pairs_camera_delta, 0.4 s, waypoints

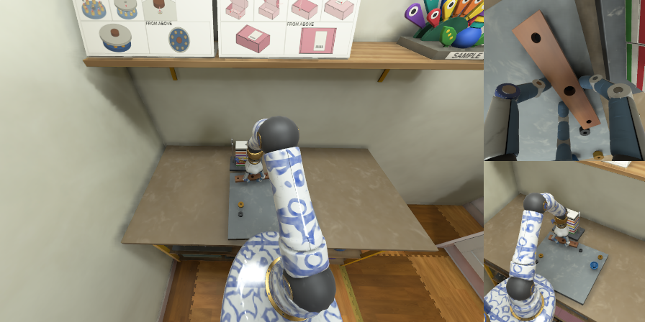R 60 94 893, 0 66 76, 78 -48 41, 44, tips 0 -29 145, 28 16 146, -26 13 145. Base. Camera 776, 0 -66 -75

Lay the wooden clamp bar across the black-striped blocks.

position x=+1 y=-24 z=-27 rotation rx=+0.0 ry=-0.2 rz=-0.2 grip=-15 thumb thumb_x=+0 thumb_y=+5 thumb_z=-1 index index_x=-11 index_y=-8 index_z=-3 middle middle_x=+7 middle_y=+0 middle_z=-1 | base forward=+0 left=+0 turn_left=+0.0
